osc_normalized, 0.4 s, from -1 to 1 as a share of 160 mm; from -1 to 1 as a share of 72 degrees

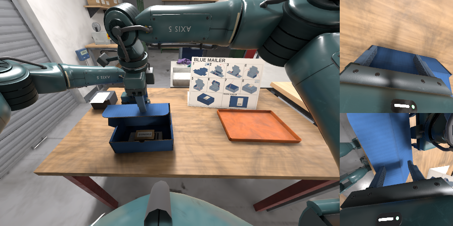R 441 61 229, 18 -1 -98, 98 -1 18, 60. L 564 123 68, 0 1 -100, -1 -100 -1, 100. Base. Head -4 40. Camera 114 -6 446, 76 -5 -64, -7 -100 0

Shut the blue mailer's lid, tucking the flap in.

[-0.130, 0.004, -0.260, 0.000, -0.018, -0.001, 0.03, -0.029, 0.000, -0.002, 0.000, 0.000, 0.000, -0.82, 0.000, 0.000, 0.000, 0.000, 0.000]
